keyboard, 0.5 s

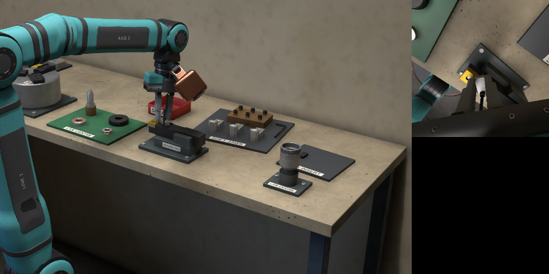R -104 732 1759, -7 99 -13, 94 11 32, 17. Base. Camera 1679, 1 41 91, 100 -2 0

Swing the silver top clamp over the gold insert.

> a7 r1 s7 i2 q26 j4 x17
